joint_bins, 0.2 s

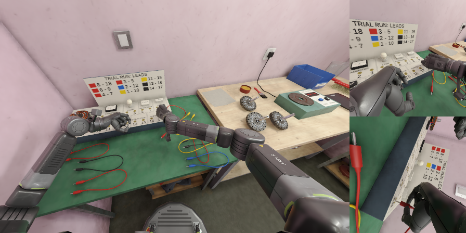R joints 62 9 -85 76 -8 -48 7, 631 50 946, 85 -32 -41, 35 94 0, 1, tips 18 34 107, 19 55 108, 6 44 64, -10 43 57, -22 42 52. L joints 13 46 -6 111 68 -62 37, 463 232 991, 2 -67 -74, -100 -3 0, 11, tips 18 -28 106, 18 -66 108, 6 -43 74, -10 -40 66, -21 -39 60. Torso joints 362. Base. Head 0 45. Camera 76 2 1456, 70 0 -71, 0 -100 0

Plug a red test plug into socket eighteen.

126 128 129 125 124 131 130 0 128 128 128 128 128 128 128 128 128 128 128 128 128 128 128 128 128 128 128 128 128 128 29 128 128 128 128 128 128 128 128 128 128 128 128 128 128 128 128 128 128 128 128 128
